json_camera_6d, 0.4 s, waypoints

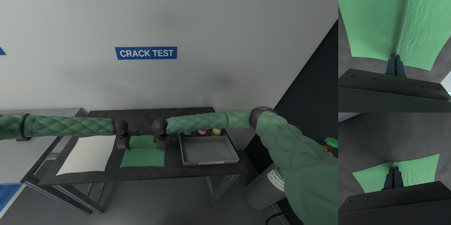R -49 237 783, 0 77 63, 1 63 -77, 2. L -268 238 782, -1 77 64, 0 64 -77, 2. Base. Camera 697, 0 -77 -64
{"right": {"position": [-0.049, 0.237, 0.783], "rotation": [1.000, -0.001, 0.008, 0.007, 0.635, -0.773], "gripper": 0.002}, "left": {"position": [-0.268, 0.238, 0.782], "rotation": [1.000, 0.006, 0.004, -0.001, 0.640, -0.768], "gripper": 0.002}, "base": [0.000, 0.000, 0.000]}

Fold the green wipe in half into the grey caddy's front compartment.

{"right": {"position": [-0.049, 0.226, 0.775], "rotation": [1.000, -0.002, 0.008, 0.007, 0.634, -0.773], "gripper": 0.003}, "left": {"position": [-0.268, 0.228, 0.773], "rotation": [1.000, 0.006, 0.003, -0.001, 0.639, -0.769], "gripper": 0.003}, "base": [0.000, 0.000, 0.000]}
